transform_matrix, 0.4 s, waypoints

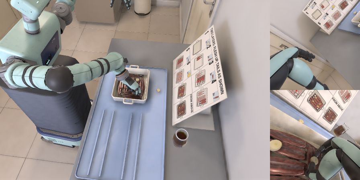R 601 -100 18, 2 -1 -100, 90 -43 3, 7, tips 15 25 90, 15 52 92, 5 37 58. L 434 323 225, 0 0 -100, -100 0 0, 81, tips 13 10 103, 18 -89 104, 3 -90 105. Base. Camera 725 -654 827, -12 58 -81, 98 20 0
right matrix: 0.434 0.901 0.024 0.601 0.901 -0.434 -0.009 -0.100 0.002 0.026 -1.000 0.018; gripper: 0.007; thumb: 0.015 0.025 0.090; index: 0.015 0.052 0.092; middle: 0.005 0.037 0.058
left matrix: 0.000 -1.000 -0.002 0.434 -1.000 0.000 0.000 0.323 0.000 0.002 -1.000 0.225; gripper: 0.081; thumb: 0.013 0.010 0.103; index: 0.018 -0.089 0.104; middle: 0.003 -0.090 0.105
base: 0.000 0.000 0.000

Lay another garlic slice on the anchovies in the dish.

right matrix: 0.434 0.901 0.024 0.601 0.901 -0.434 -0.009 -0.100 0.003 0.025 -1.000 0.018; gripper: 0.013; thumb: 0.015 0.022 0.090; index: 0.015 0.056 0.092
